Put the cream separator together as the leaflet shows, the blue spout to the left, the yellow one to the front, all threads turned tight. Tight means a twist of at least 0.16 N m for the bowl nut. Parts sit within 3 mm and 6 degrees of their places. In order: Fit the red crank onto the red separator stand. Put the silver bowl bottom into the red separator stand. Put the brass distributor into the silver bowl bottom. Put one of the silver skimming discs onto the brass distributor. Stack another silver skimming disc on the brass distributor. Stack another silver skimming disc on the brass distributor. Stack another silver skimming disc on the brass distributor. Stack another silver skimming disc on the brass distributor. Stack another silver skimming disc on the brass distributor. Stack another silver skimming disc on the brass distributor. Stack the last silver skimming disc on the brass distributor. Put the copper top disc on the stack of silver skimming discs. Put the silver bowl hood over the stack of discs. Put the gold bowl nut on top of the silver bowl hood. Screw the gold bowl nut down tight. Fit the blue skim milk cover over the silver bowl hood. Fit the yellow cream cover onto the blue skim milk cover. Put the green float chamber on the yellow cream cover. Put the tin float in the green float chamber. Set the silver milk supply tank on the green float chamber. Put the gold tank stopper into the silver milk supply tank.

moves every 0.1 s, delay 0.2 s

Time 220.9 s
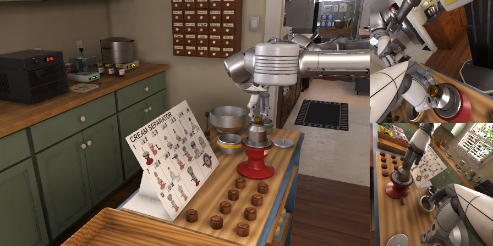C521 R594605602500600500404500474083t510501634i526600635m507601636r489543571e686565661 L564611545498600497429497430031t515473634i526426635m507425635r489457571e553542444

L504500498502455500500i499501500e501530488
Re511498502 L502501498502451501500e500548495
L500502498503447502500
L500499500503445502500
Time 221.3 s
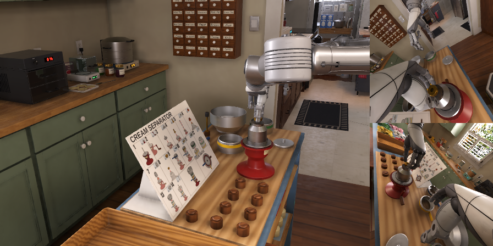C521 R594605602500600500404500474083t510501634i526600635m507601636r489543571e686565661 L565611545499600497489497401031t515473634i526426635m507425635r489457571e556542433

L502500500502445502500
L502500500501446502500e492525556
L501501500501446502500
L501501500500446501500e494505571
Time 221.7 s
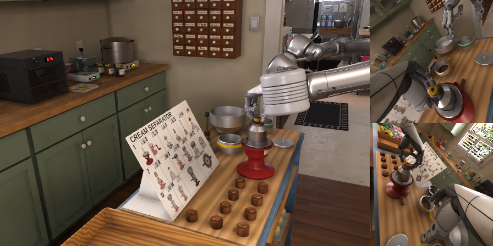C521 R594605602500600500404500474083t510501634i526600635m507601636r489543571e686565661 L565611545500600499562499421031t515473634i525425636m507426635r489457571e555559436

L501500499500456501500e496489565
L501499499499476502500
hold
L500501497
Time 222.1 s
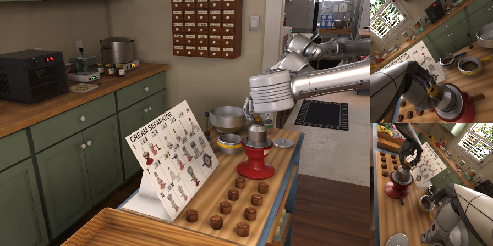C521 R594606602500600500404500474083t510501634i526600635m507601636r489543571e686565661 L565611546500600500598500482031t515473634i525426636m507426635r489457571e553562456

hold
hold
hold
L500501500
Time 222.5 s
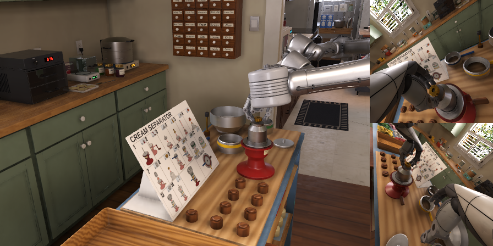C521 R594605602500600500404500474083t510501634i526600635m507601636r489543571e685565661 L565611545499600499599501489031t515473634i525426636m507426635r489457571e553561459

Le500495515
hold
hold
hold
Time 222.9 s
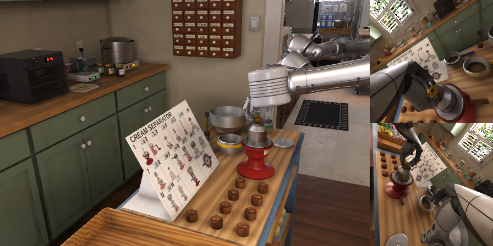C521 R594605602500600500404500474083t510501634i526600635m507601636r489543571e686565661 L565611546499600499599501489031t515473634i525426636m507426635r489457571e553560460

Lt500499500i500502500m500501500
Lt501496500i500505500m500504500
Lt501495500i500505500m500505500
Li500506500m500505500
Lt500500499i500501500m499500500
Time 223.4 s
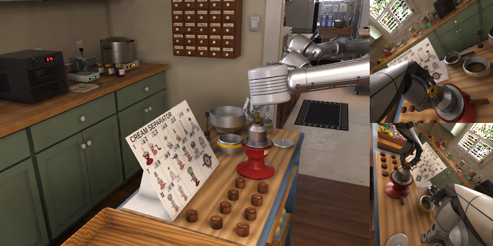C521 R594605602500600500404500474083t510501634i526600635m507601636r489543571e686565661 L565611546499600499599501489028t515472634i525428636m507427635r489457571e552560460

Lt500495499i500504499m500501500r500500499
Lt501489497i499506498m500503498r500500497
Lt501485496i499508497m500506497
Lt501486496r500500497
Lt501485496i499509497m500506498r500500497
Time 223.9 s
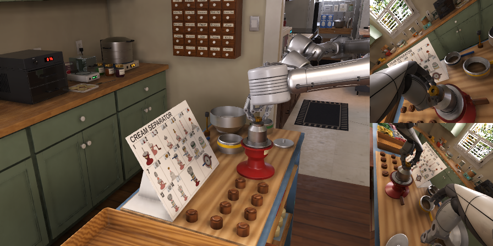C521 R594605602500600500404500474083t510501634i526600635m507601636r489543571e686565661 L565611546499600499599501489022t515469634i526430636m507431635r489457570e552560460

L500500498500503500500t501485496m500505499r500500497
L501500498500522500500t501485496r500500497e498487490
L501500498500545500500t501488497i498508498m500504499r500499497
L501500497501558500500t501489497r500499497e503482454
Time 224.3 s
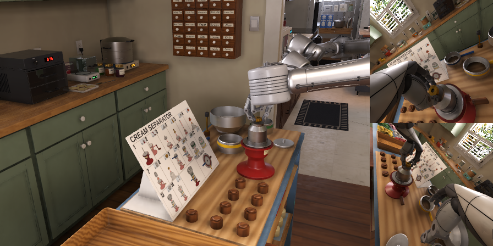C521 R594605602500600500404500474083t510501634i526600635m507601636r489543571e686565661 L565611546499600499599501488020t516468634i526431635m507432634r489457566e552560459

L501501497501562499500t501487497m500505498r500499497
L501501497501561499500t501486496i499510497m500507497r500499498
L501501497501560499500t501485496i499511497r500499498e504464482
L501501498502552498500t501486496r500498499
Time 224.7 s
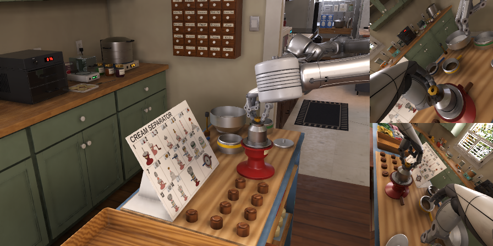C521 R593605602500600500404500474083t510501634i526600635m507601636r489543571e686565661 L565611546498600498565500424020t516467634i526430636m507431635r489456562e554551439

L501500498502543498500t501486496i498511497
L501500497501537499500t501486496e498465525
L500500497500536499500t501486495
L500500498500536499500t501486496e493507528
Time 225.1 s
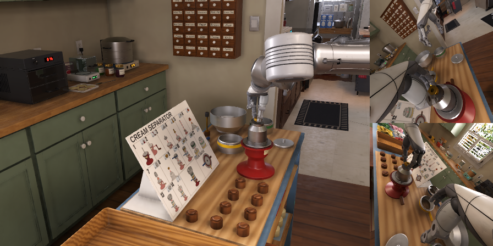C521 R594606602500600500404500474083t510501634i526600635m507601636r489543571e686565661 L564612546499600500495500400020t516467634i526431635m507431635r489454561e556536433

L501500498500537499500t501486496e491536522
L501500497500540499500t501485496e491542528
L501500497499549500500t501485496
L501500498499557500500t501486496
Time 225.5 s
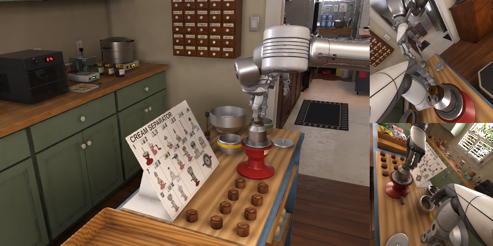C521 R594605602500600500404500474083t510501634i526600635m507601636r489543571e686565661 L564612546499600502446501416020t516467634i526431635m507431635r489453561e555537439

L501500498499561500500t501486496e496515569
L501500498499556500500t501485495
L501500497499535500500t501485495
Lt501484495i498509497
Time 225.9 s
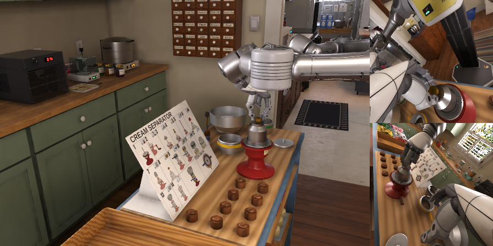C521 R594605602500600500404500474083t510501634i526600635m507601636r489543571e686565661 L564611546501600502403501477020t516467634i526431635m507431635r489453561e552548455

L500500496499502501500t501483495
L500500497t501483495i499507498
L501500498500500500500t501483495
Lt501483495
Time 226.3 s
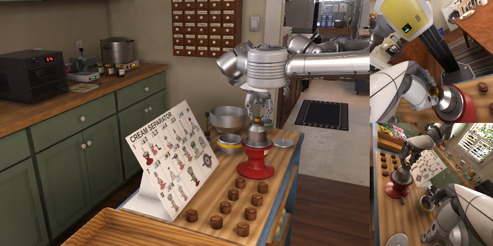C521 R594605602500600500404500474083t510501634i526600635m507601636r489543571e686565661 L565611546502600502400502508020t515469634i525432635m507432634r489453561e552549464

Lt501483495m500505498
Lt501483495
Lt501486496i499506498
Lt500495499i499502500m500502500
Lt500501500i500499500m500499500
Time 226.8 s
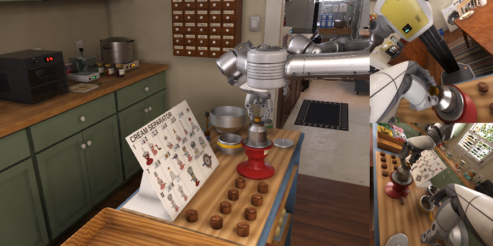C521 R594605602500600500404500474083t510501634i526600635m507601636r489543571e686565661 L565611546503600502400503509020t515469634i526432635m507432634r489453561e552549464

hold
Li500499500m500499500
L500501498t500499500i500498500m500499500
Lt500501500i500497500m500497500
Lt500502500i500497500m500497500
Lt500502499
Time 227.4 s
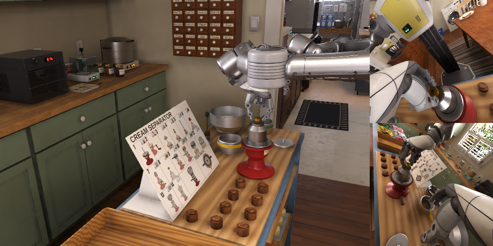C521 R594605602500600500404500474083t510501634i526600635m507601636r489543571e686565661 L565611546502600501400502509024t515472634i526431635m507431635r489453561e552549464

Li500498500r500501501
Lt500499500i500498500m500499500r500502505
Lt500499500m500498500r500501506
L500501498500497501500r500501506
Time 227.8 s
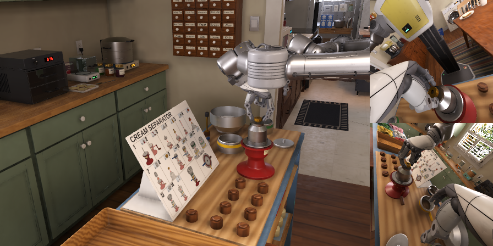C521 R594605602500600500404500474083t510501634i526600635m507601636r489543571e686565661 L565611546502600501400502508030t515473634i526427635m507428635r489454561e552549464

L500501498499477502500r500501505
L499500497499454502500r500501504e499494469
L499500495500442501500r500501503
L500500495502440501500e504483455
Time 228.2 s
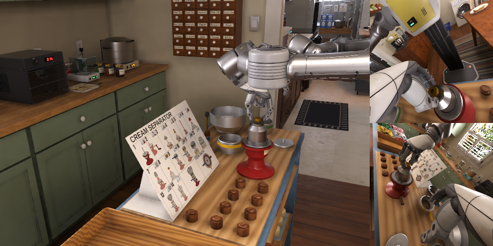C521 R594606602500600500404500474083t510501634i526600635m507601636r489543571e686565661 L564612546500600500401500487030t515472634i526426635m507426635r489456569e552549461

L501500497502445500500e505479466
L501499499502452500500m500501500e505473479
L501500499502456500500
L502500498503459501500e503489490
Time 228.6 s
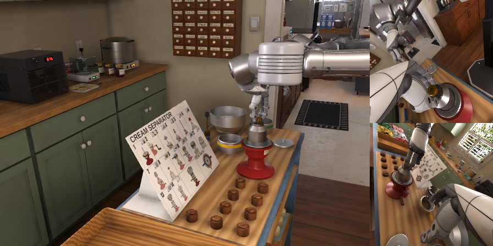C521 R594605602500600500404500474083t510501634i526600635m507601636r489543571e686565661 L564611545499600499442498419031t515472634i526426635m507425635r489457571e554542441

L503501497502461501500
L503501497502460500500
L502502499502452500500
L501501500502444501500
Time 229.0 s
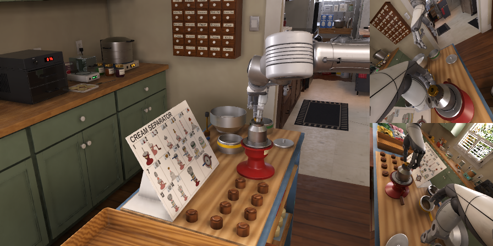C521 R594605602500600500404500474083t510501634i526600635m507601636r489543571e686565661 L565611545498600498497498400030t515472634i526426635m507426635r489457571e556537433

L500500500502439501500e491534542
L501500500501438501500
L501500500500438501500
L501500500500441502500e496513578
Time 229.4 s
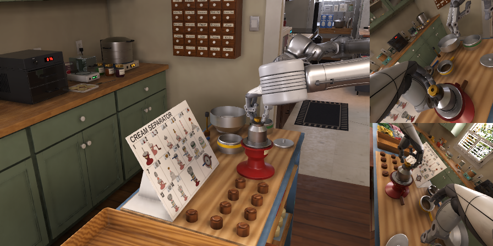C521 R594605602500600500404500474083t510501634i526600635m507601636r489543571e686565661 L565611545500600500570500428030t515472634i526426635m507426635r489457571e555553437

L501500499499461502500
L501500498499484502500e500497535
hold
hold
